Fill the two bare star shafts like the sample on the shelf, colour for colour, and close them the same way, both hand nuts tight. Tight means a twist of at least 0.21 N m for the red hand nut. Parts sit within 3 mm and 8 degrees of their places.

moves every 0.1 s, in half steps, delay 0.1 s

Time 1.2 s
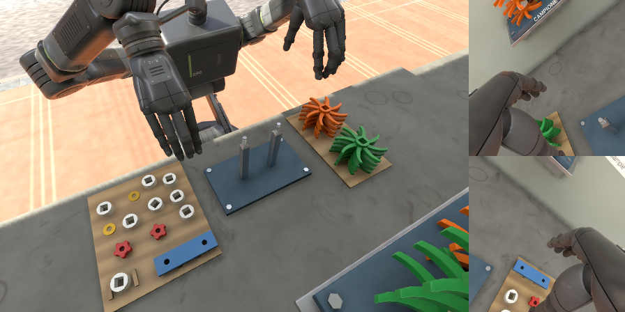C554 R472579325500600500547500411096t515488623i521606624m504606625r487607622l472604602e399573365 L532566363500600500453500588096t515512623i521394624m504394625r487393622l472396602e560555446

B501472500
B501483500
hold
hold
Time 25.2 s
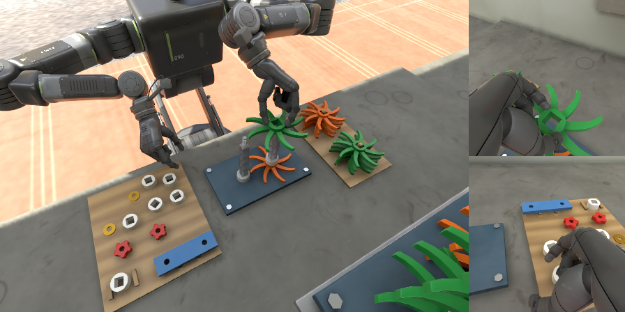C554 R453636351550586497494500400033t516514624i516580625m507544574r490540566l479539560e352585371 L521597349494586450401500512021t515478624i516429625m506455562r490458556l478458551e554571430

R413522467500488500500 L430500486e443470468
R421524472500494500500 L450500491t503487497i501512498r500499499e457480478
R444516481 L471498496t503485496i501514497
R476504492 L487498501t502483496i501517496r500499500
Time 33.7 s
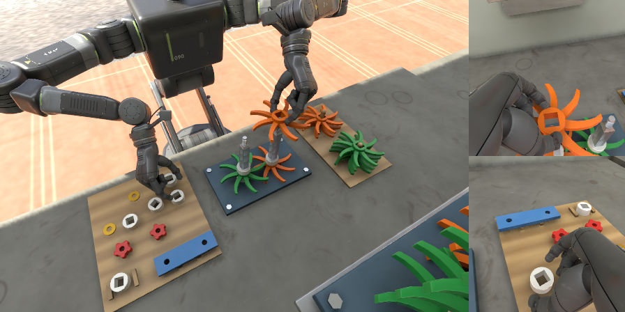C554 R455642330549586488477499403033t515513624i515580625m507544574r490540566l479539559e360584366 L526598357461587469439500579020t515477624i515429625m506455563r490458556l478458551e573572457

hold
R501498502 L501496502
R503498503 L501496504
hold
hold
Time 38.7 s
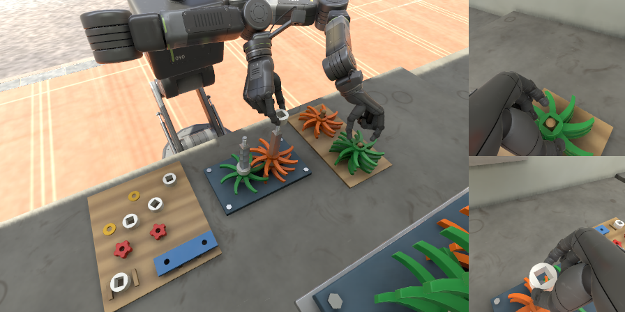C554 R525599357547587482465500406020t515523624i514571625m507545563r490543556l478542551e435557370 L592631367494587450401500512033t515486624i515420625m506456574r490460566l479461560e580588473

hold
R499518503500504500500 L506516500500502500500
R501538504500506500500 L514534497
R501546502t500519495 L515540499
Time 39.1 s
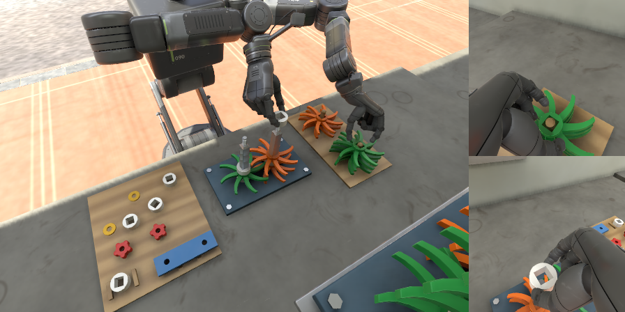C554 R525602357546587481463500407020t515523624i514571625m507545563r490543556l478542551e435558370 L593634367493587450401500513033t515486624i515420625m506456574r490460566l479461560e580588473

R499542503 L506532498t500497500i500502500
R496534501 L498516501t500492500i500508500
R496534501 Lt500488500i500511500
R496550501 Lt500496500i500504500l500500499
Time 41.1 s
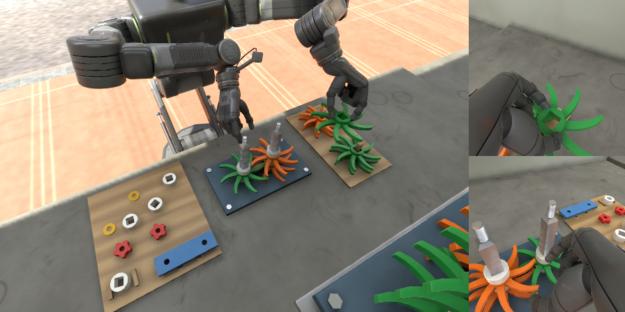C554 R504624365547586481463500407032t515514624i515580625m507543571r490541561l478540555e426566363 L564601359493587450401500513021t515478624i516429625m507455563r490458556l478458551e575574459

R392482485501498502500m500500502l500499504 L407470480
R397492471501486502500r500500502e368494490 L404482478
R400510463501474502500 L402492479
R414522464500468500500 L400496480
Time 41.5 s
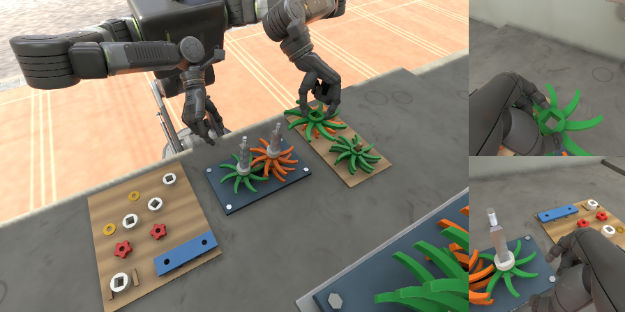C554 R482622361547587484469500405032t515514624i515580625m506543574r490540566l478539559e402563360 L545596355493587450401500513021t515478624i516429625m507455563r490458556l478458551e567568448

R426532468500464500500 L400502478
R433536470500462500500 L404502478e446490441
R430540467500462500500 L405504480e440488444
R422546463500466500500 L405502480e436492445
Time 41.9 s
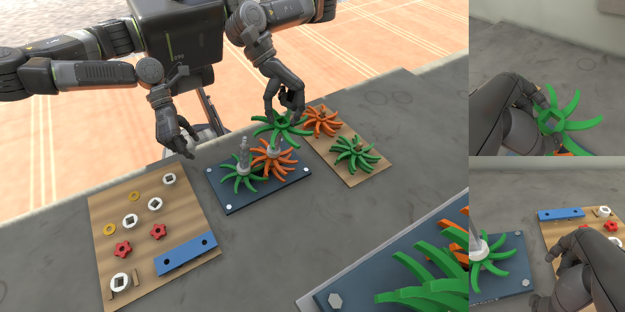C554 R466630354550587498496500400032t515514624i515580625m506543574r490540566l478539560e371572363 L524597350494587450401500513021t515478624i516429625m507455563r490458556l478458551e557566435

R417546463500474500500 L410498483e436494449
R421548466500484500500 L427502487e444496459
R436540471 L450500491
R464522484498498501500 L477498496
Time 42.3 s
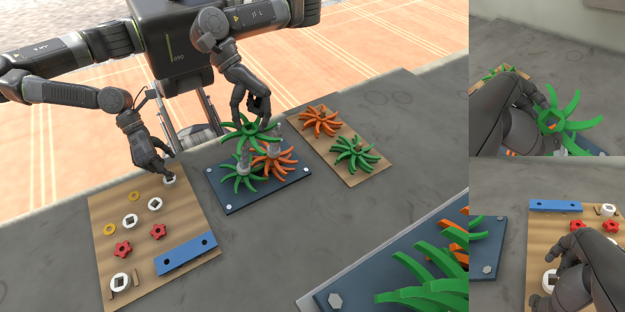C554 R449640346550586506512500401032t515514624i515580625m506543574r490540566l478539560e346584376 L505598346494587451401500513021t515478624i516429625m507455563r490458556l478458551e544564425

hold
hold
L501498504
hold
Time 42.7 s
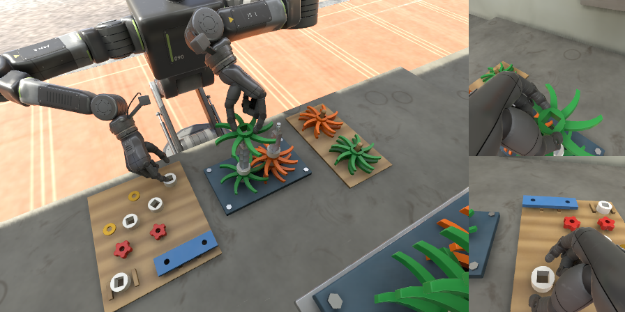C554 R446642345549587506513500401032t515514624i515580625m506543574r490540566l478539560e342586380 L504598345493587450401500513021t515478624i516429625m507455563r490458556l478458551e541564423

hold
hold
R503496503 L502498506
hold
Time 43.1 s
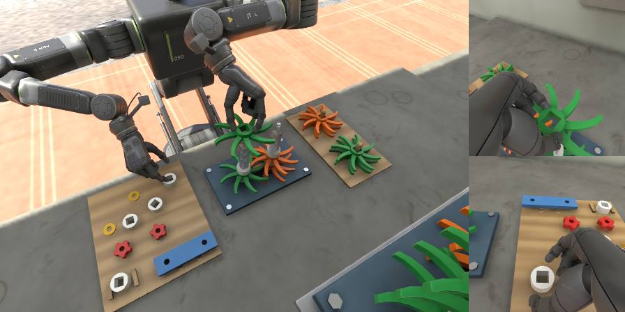C554 R446642345549587506512500401032t515514624i515580625m506543574r490540566l478539560e342586380 L504598345493587450401500513021t515478624i516429625m507455563r490458556l478458551e541564423

hold
hold
L501516504500494500500
L501534504500490500500
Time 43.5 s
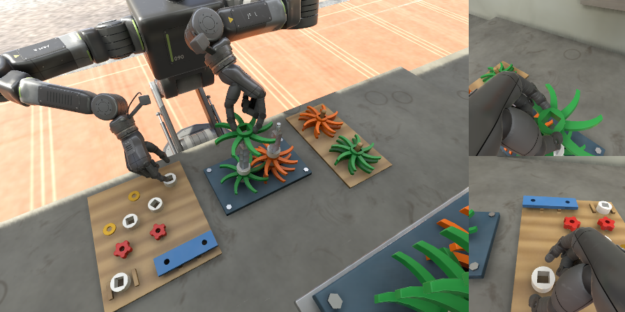C554 R446642345549587506512500401032t515514624i515580625m506543574r490540566l478539560e342586380 L504598345494587450401500513021t515478624i516429625m507455563r490458556l478458551e541564423

L501542504
L501540502
L501534504
R501500502 L501534504e500516496
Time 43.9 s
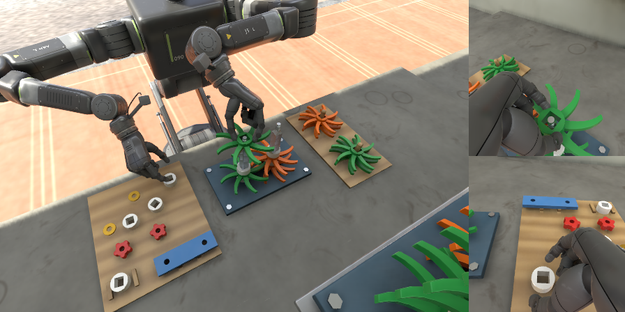C554 R446642345549587506512500401032t515514624i515580625m506543574r490540566l478539560e342586380 L504608345496587450400500509021t515478624i516429625m507455563r490458556l478458551e541569421

R503516490500498500500 L501550504e500522494
R504532481500496500500 L499568503e501536491
R503540486502496499500 L501580502e500544489
R504534494500498500500t500503500i500497500 L501578502e502540493
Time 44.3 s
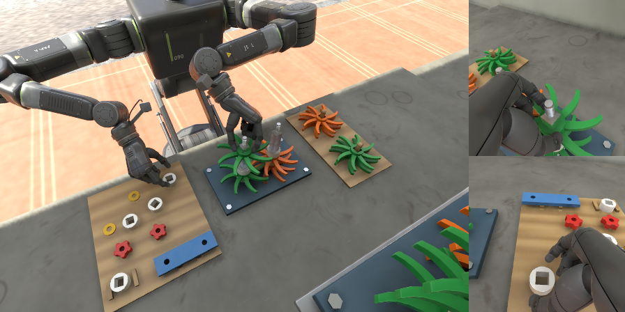C554 R447647342549587507514500401032t515514624i515580625m506543574r490540566l478539560e344587379 L504620346496587450400500509021t516478624i516429625m507455563r490458556l478458551e542574420

R503518501t500508500i500492500 L501558504e497532493
R499504503t500512500i500488500 L501536504t501485497i501514497r500499500e499520496
R499498503t500505500i500495500 L500518504t500495499i500505499
Rt501510498i501490498m500500498r500500498l501501498 Lt500501500i500499500r500501500
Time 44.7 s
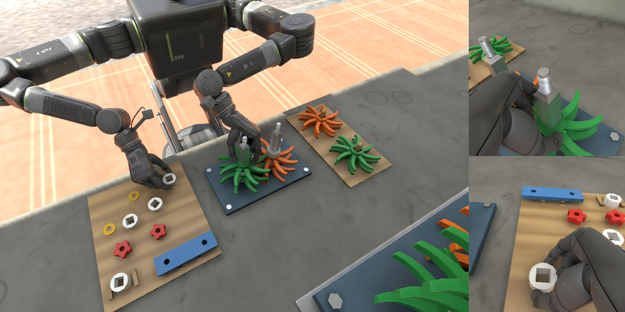C554 R447650342549587508515500401021t515521624i515573626m506543574r490540566l478539560e345588378 L504632346496587450400500509021t515478624i515429625m507455563r490457556l478458551e542581419

Rt501517496i502483495m500500497r500500497l501501497 L501498502t500501500r500501500
Rt501519496i502481495m500500497r500500497 Lt500502500i501499500
Rt501520495i502480495m500500497r500500497l501500498 Lt500502500i500498500
Ri503481495m500500497r500500497l501501498 Lt500506500i500494500m500501502r500500501l500501501
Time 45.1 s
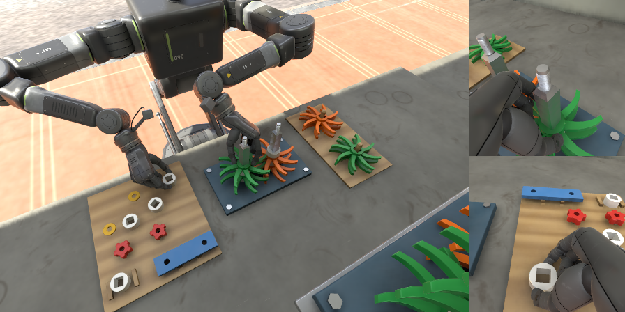C554 R447651342549587508515500401020t515522624i515571625m507543571r490540563l479540557e345588378 L504632346496587450400500509025t515480624i515427625m507455563r490458556l478458551e542582419

Rm500500497l500500498 Lt500506500m500501505r500502503
Rm500500497r500500497l500500498 Li500496500m500500506r500501506l501502505
Lm500500506r500501504l501501504
Rm500500497r500501497l500501498 Li500499500m500500506r500500503l501502504
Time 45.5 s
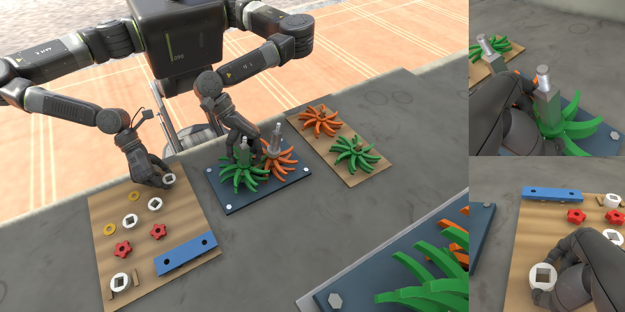C554 R447650342549587508515500401019t515523624i515571625m507543567r490540559l479540554e345588378 L504632346496587450400500509033t515486624i515421625m507456568r490460560l478460554e542582419

Lm500501505r500500502l501502503
R501494502 L500494506r500500502l501501503
R501484502t502520495m500501498r500501499l500501499 L502478523r500500502
R501470504 L506460545r500500502
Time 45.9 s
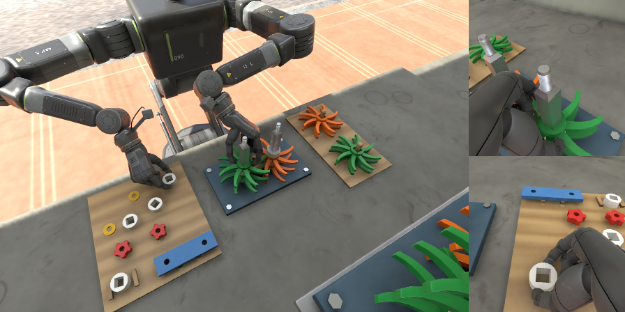C554 R447650342549587508515500401019t515523624i515571625m507543564r490541557l478541552e345588378 L504632346496587450400500509033t515486624i515420625m507456574r490460563l479462558e542582419

R504454505 L509460574r500500502l500499501
R510442503m500501500r500501499l500500499 L511470596e540482532
R522440502500498500500e512476491 L517476602e545482539
R536442504e525468480 L531476599e546468549
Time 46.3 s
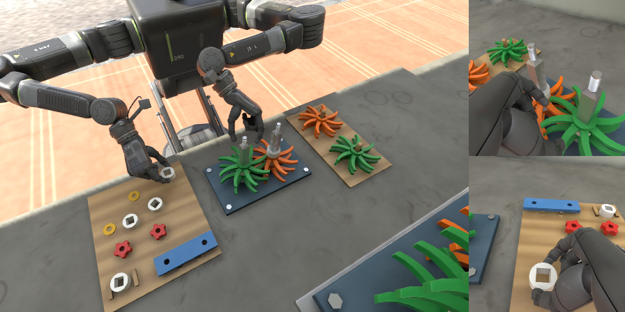C554 R448640342549587508515500401020t515523624i515571625m507545563r490542556l478542551e344586378 L506624363496586450400500509033t515486624i515420625m507457574r490460566l479461559e549578425

R544442505 L552478587e557458566
R547444506 L573480575e567470582
R549444505500498500500 L586488564503510501500e578492603
R549444505 L590496556502522499500e581508623
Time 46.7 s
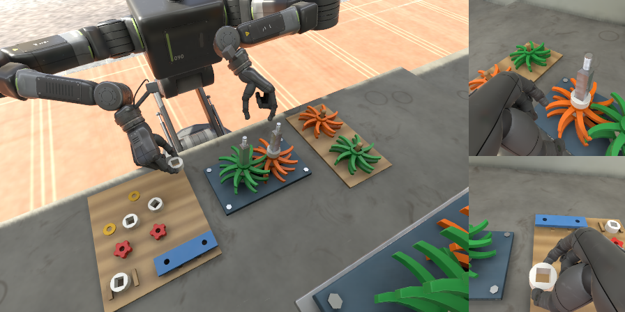C554 R457629342549587508516500401020t515523624i515571625m507545563r490543556l478541551e350579374 L518620380495586450401500510033t515486624i515420625m507457574r490460566l479461559e561571438

R549442505 L579502545500530500500e572528629
R547442506500498500500 L568506534500534500500e559540627
R546444504 L557512526500536500500e544538622
R546446504 L549512522500536500500
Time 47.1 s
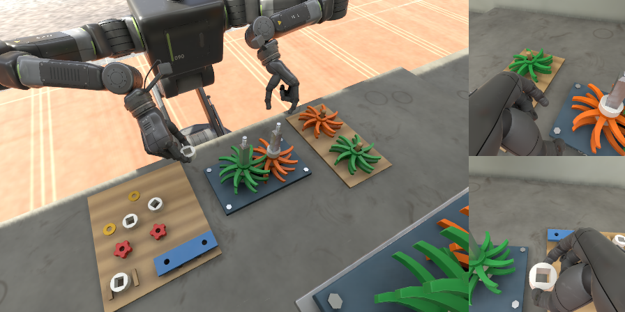C554 R467617343549587509517501401020t515523624i515571625m507545563r490543556l478541551e359571369 L534621388484587453405500532033t515486624i515420625m507457574r490460566l479461559e577576465

R548446503 L546514521500538500500
R549446505500498500500 L548514520500538500500
R553450504 L551516521500538500500
R557454504 L556518524500538500500
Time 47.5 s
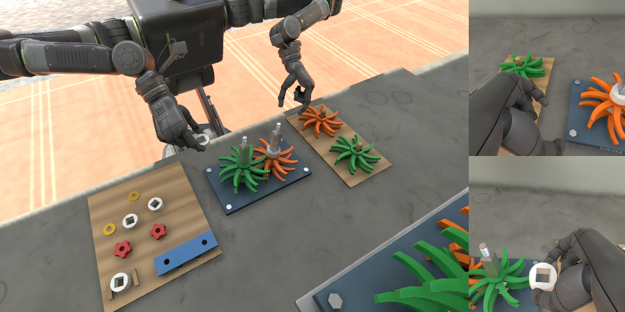C554 R478606343549587510518501402020t515523624i515571625m507545563r490543556l478541551e369564367 L543625392471587459418499557033t515486624i515420625m507457574r490460566l479461559e582583489

R560462505 L566520528500536500500
R562470506499498498500 L574524532500534500500
R566482505e568478493 L584528537497526499500
R565490503 L588530540497518499500
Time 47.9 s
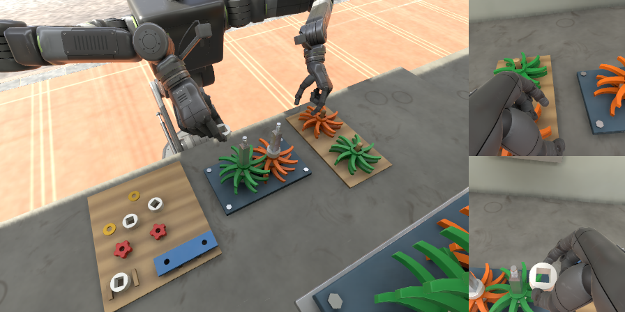C554 R492599344549587510519501402020t515523624i515571625m507545563r490543556l478541551e382558364 L558630399461587468435499576033t515486624i515420625m507457574r490460566l479461559e580588508

R557496504 L578526537
R544500503 L562520528
R522502500 L534510517
R504498500
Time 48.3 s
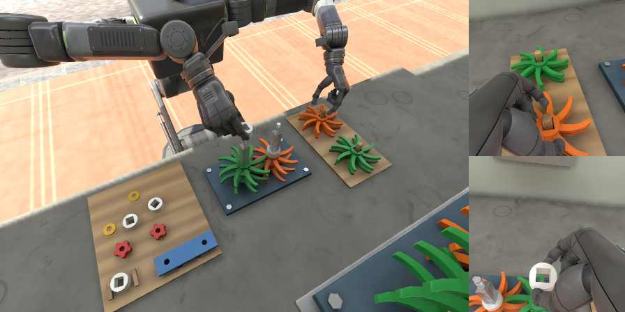C554 R504599345549587510519501402020t515523624i515571625m507545563r490543556l478541551e394555363 L574636406460586469439500579033t515486624i515420625m507457574r490460566l479461559e576591518

hold
hold
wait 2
R496500501 L497498499
R496500500
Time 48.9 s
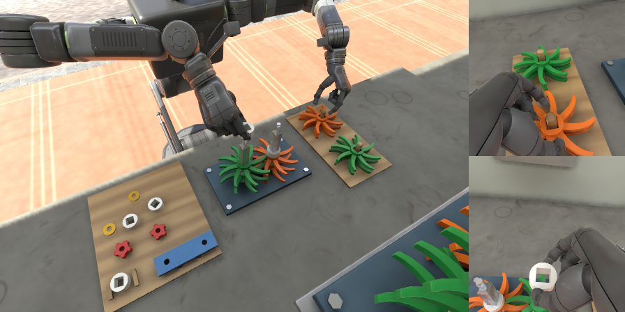C554 R504599345549587510519501402020t515523624i515571625m507545563r490543556l478541551e395555363 L574636406460586469439500579033t515486624i515420625m507457574r490460566l479461559e576591519

hold
hold
hold
R496522501 L501516491
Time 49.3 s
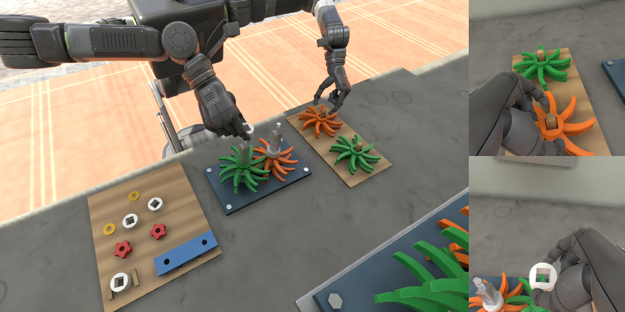C554 R504599345549587510519501402020t515523624i515571625m507545563r490543556l478541551e395556363 L574636406460587469439500579033t515486624i515420625m507457574r490460566l479461559e576591519

R496544501500498500500t503520495 L505534485500502500500
R496550501 L506540487
R496542501 L502534495t500497500i500502500
R496540501 L498518501499500498500t500492500i500508500
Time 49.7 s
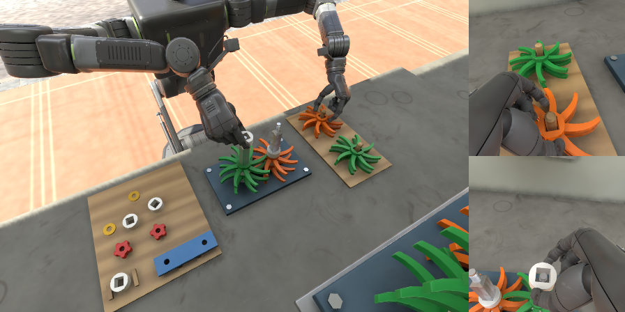C554 R503608345549587511520501402020t516522624i515571625m507545563r490543556l478541551e395559362 L576643403460586470440499580033t515486624i515420625m507457574r490460566l479461559e577591516

R496544501e506516493 Lt500488500i500512500
R498562501e509524490 Lt500497500i500503500
R498576501e512532487 Lt500491499i501507499m500500498r500500498l500500498
R498568501e511532489 Lt501485496i502515496m500500497r500500497
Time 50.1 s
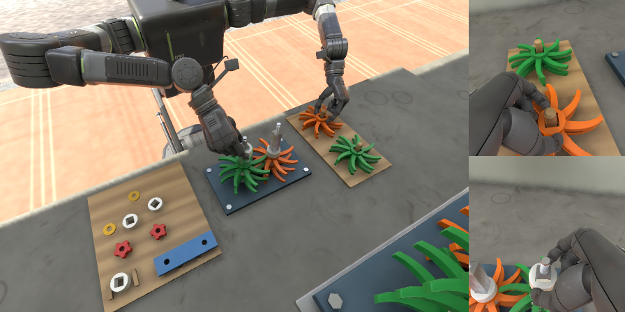C554 R503620345549587510520501402020t516523624i515571625m507545563r490543556l478541551e396563360 L576645403460587470440500580023t515480624i515427625m507457574r490460566l479461559e577592516

R499548503t501515497i501486497e507528491 L498496501t501483496i502516496m500500497r500500497l501500497
R499520503t500505499i500495499 L498478501t501481495i502519495m500500497r500500497
R496506501t500499500i500501500 L498458501m500500497r500500497l501499498
Ri501501500 L498436501m500500497r500500497l500500498
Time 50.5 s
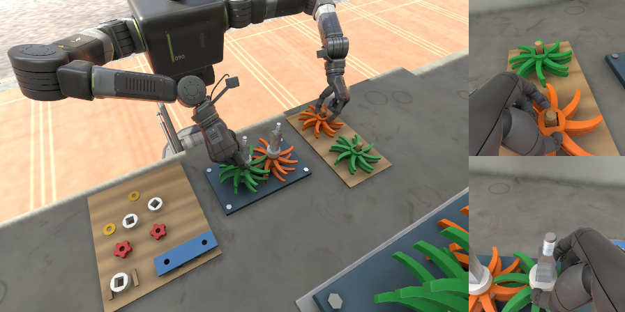C554 R503629345549587511520501402021t515522624i515572625m507545563r490543556l478541551e398569358 L576642403460587470440500580020t515478624i515429625m507456570r490460562l479461556e577592516

R494494500t501498500i501501500 L496426500m500500497r500500497l500500498
R481476496t500498500i500502500 L486420490
R463458493t500494500i500505500m500499502r500499501l500499501 L475424479m500500497r500499498l500499498e509482478
R435456486t500494500i500506500m500499505r500497503 L462428467e513478465
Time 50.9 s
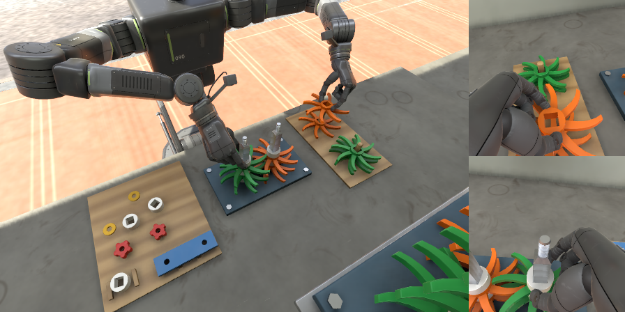C554 R501626344549587510520501402025t516519624i515575625m507545563r490543556l478541551e396568358 L574627402460587470439500580020t515477624i515429625m507456566r490460559l479460553e577590516

R414468481500504500500t500495500m500498507r500498506l501498505 L452434458e514474452
R404488472500512500500m500499507l501499504 L448440453m500499498r500499498l500499499e513474444
R406502467500518500500m500500505r500500503 L450438453e510472443
R409518464500526500500m500501503r500500502l500500502 L450440453e509468439
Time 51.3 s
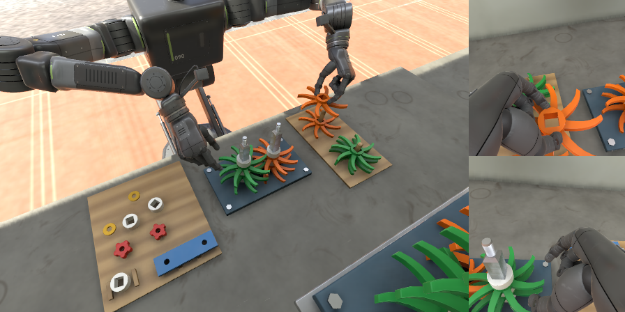C554 R484621339550587507514500401032t516514624i516580625m507543571r490540562l478539555e380566362 L565614393460587470440500580020t515477624i515429625m507456563r490459557l478459552e580585507

R410526461500530500500t499500500m500500502r500500502 L448440453r499498499l500499499
R412532460500532500500r500500502l500500502 L445444450
R414532460498534501500r500500502 L442450449
R412532460499534503500r500500502l501500502e458520518 L438458444
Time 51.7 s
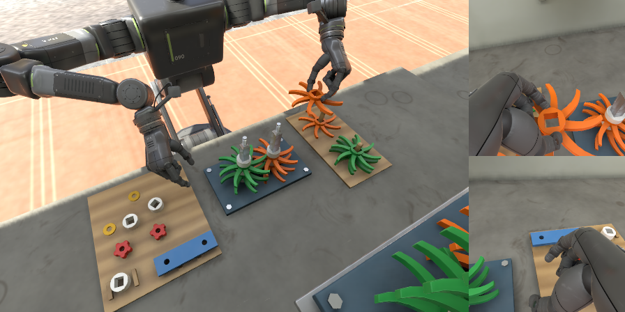C554 R465627330550586496492500400033t515514624i516580625m507543574r490540564l478539557e366572365 L554602382460587470440500580020t515477624i515429625m507455563r490457556l478458551e581578493

R413532462501532502500e460518519 L438468442
R417530461500530500500e461524521 L436480443
R414532460500528500500l500500501e459526522 L435490441500498500500
R414530460500522500500e459524526 L437496440
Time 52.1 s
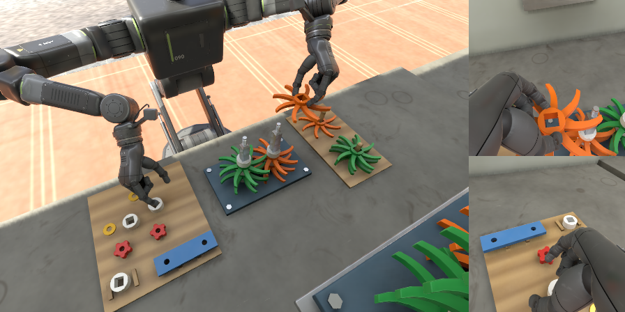C554 R447634321548587485469500405033t515514624i516580625m507543574r490540566l479539559e357577369 L540597370460587470440500580020t515477624i515429625m507455563r490457556l478458551e579571477

R417530461498514501500e457524529 L438502442
R425528464498508501500 L446504452
R436524471500506500500 L459504464
R464510484 L478500483
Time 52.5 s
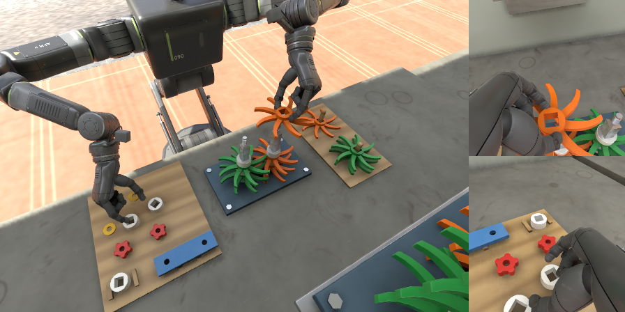C554 R429641313546587480460500408033t515514624i516580625m507543574r490540566l479539560e347582376 L528598358461587470439500579020t515477624i515429625m507455563r490457556l478458551e573567461

hold
hold
hold
hold
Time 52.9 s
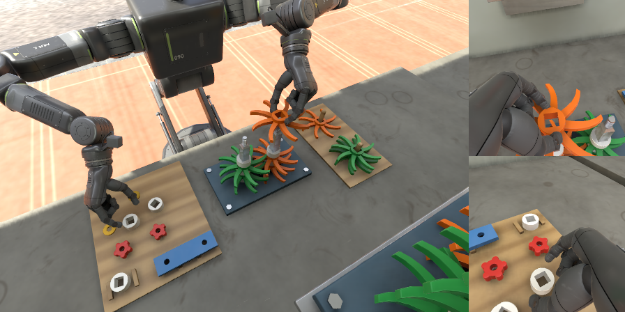C554 R427642311546587480459500409033t515514624i516580625m507543574r490540566l479539560e345584378 L526598356461587470439500579020t515477624i515429625m507455563r490457556l478458551e572567458

hold
L501496504
R503496503 L503496503
hold
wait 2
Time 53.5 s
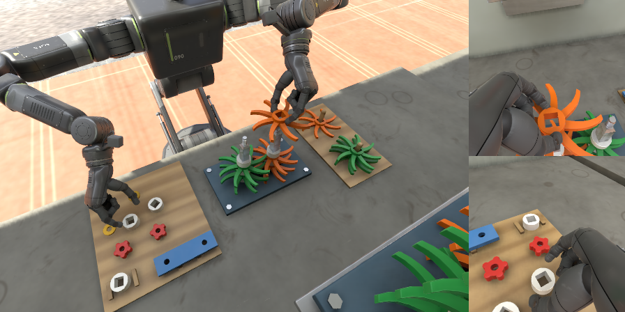C554 R427642311546587480459500409033t515514624i516580625m507543574r490540566l479539560e345584377 L527598356461587470439500579020t515477624i515429625m507455563r490457556l478458551e572567458

R495516493500498500500 L500520506498496501500
R492536486498496501500 L502542510496492501500
R496542489 L501550508e506514504
R499534496t500503500i499497500 L501544504e505514502
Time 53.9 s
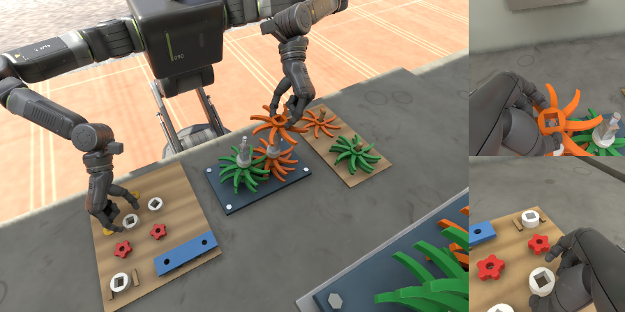C554 R426647309546587480461500408033t515514624i516580625m507543574r490540566l479539560e346585377 L527604357461586467436501577020t515477624i515429625m507455563r490457556l478458551e573569459

R499518503500500500500t500508500i499492500 L501540504500498500500
Rt500512500i500488500 L501544504
Rt501503500i501497500 L500562504
R501496502t501509498i501491498m500500498r500500498l500500498 L501578502
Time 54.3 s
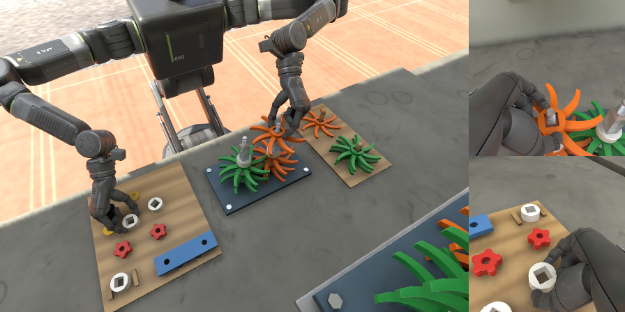C554 R426651309546587480461500408022t515521625i515573626m507543574r490540566l479539560e346586376 L527614357462586467436501576020t515477624i515429625m507455563r490457556l478458551e574573458

Rt501516496i502484496m500500497r500500497 L501570502e505532496
R503494501t501519495i502481495m500500497l501500497 L501546504t501486497i502514497e501518497
R501470502t501519496i502480495m500500497r500500497 L500522504t500495499i500505499
R504446505t502519496m500500497r500500497l501501498 Lt500501500i500499500
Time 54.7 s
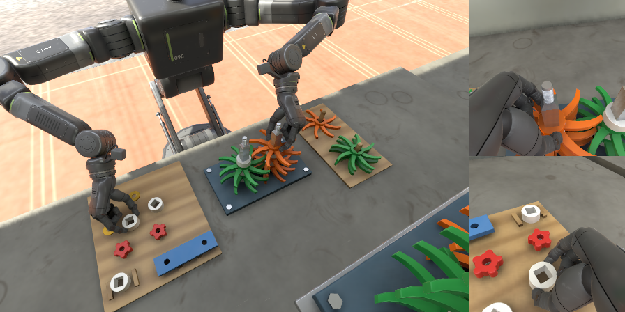C554 R426650309546587480461500408019t515523624i515572625m507543571r490540563l479539557e346586376 L527627357461586467436500576021t515477624i515429625m507455563r490457556l478458551e575579457

R527428515m500500497r500500497l500500498 Lt500501500i500499500
R551426528500498500500m500500497r500500497l500500498 L503494503t500502500i500499500
R571430535 L516476513t500502500i500498500
R581434540500498500500m500500497r500501497l500501498 L531458527t500506500i500495500m500500502r500501501l500501501
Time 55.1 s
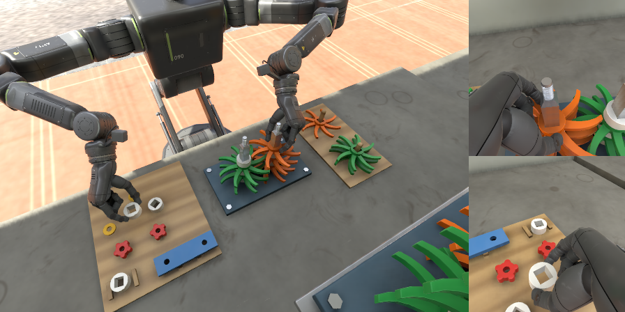C554 R433636312546587481462500408019t515523624i514571625m507543567r491540559l479540554e347582376 L527627357461586467436500576024t515480624i515426625m507455563r490457556l478458551e575580457

R585438545 L553456544500496500500t500506500i500495500m500501506r500501502l501503503
R585438545500498500500e564452465 L572466554500492500500i500496500r500502506l501503504e522494575
R587438544m500501498r499501499l500501498e572448471 L577484546500480500500m500500506r500501504l501501505e515498563
R584438541500498500500e574450474 L571500529500470500500t500501500m500500506r500501507l500500503e510504537
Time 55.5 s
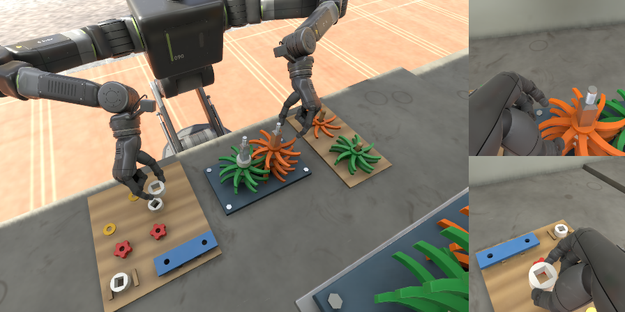C554 R451623321546587481463500407019t515523624i514571625m507543564r491541557l479541552e359574369 L540619366463586465432501573032t515485624i515421625m507456568r490459560l478461554e579577469

R586438540 L560510512500464500500l500500502e502502512
R584440541500498500500m500501499r500502499 L553516504500464500500r500501503l500500502
R585438543 L549514501500462500500r500500502
R583440544500498500500 L548518503502462499500r500500501l501500502
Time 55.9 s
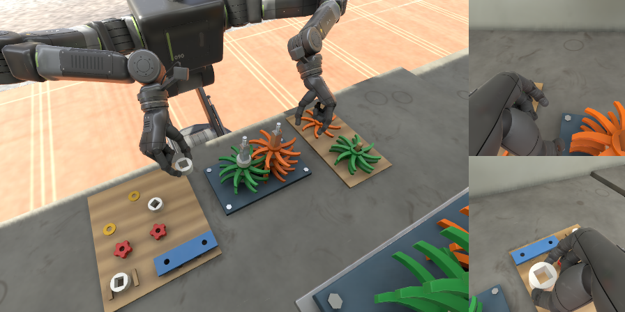C554 R469610330546587482464500407020t515523624i514571625m507545562r490543556l478541551e375563364 L553622368473586457416500554033t515486624i515420625m507456574r490460565l478461558e580578474

R585446543 L551516500502464499500
R590452545 L559520499502464499500
R592464546499498498500 L570524499500466500500
R595474547e599474512 L583528499500468500500e501512491
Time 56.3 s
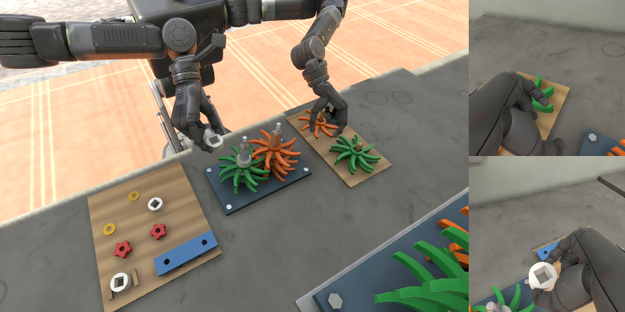C554 R488600339546587482464499407020t515523624i514571625m507545562r490543556l478541551e394555363 L565626368485586452404500529033t515486624i515420625m507456574r490460566l479461559e579580471

R598488549500498500500e603480517 L592532500500474500500e501510497
R598496549 L594530499499484498500e502510506
R596502549 L583526499
R593504548 L566522501
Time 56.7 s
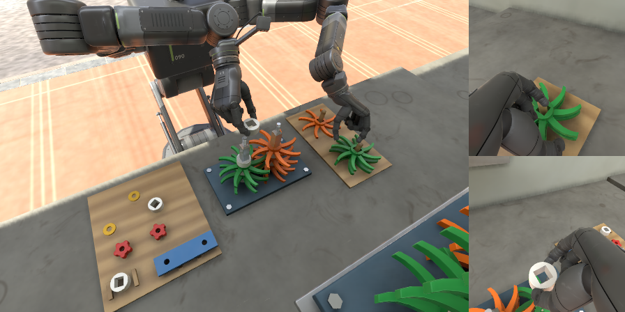C554 R509598349546587482465499406020t515523624i514571625m507545562r490543556l478541551e416551367 L585634367493586450401500514033t515486624i515420625m507456574r490460566l479461559e580582471

R579504541 L537510501
R559502531
R530498518 L496496500
hold
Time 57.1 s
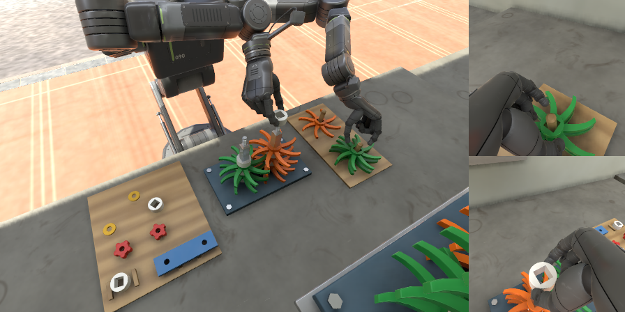C554 R526599357546587482465499406020t515523624i514571625m507545562r490543556l478541551e434552372 L593636367493586450401500514033t515486624i515420625m507456574r490460566l479461559e580584473

hold
hold
hold
hold
R496498500
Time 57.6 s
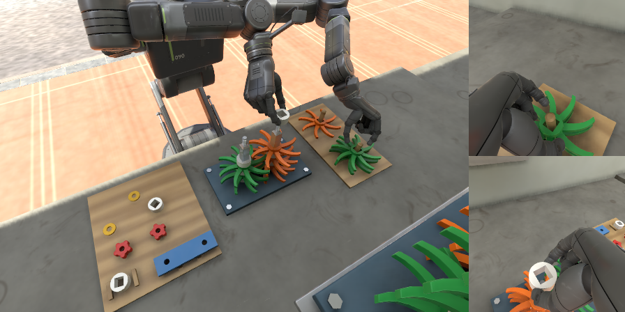C554 R526599357546587482465499406020t515523624i514571625m507545562r490543556l478541551e435552373 L592636367493586450401500514033t515486624i515420625m507456574r490460566l479461559e580584473

L496496500
hold
hold
hold
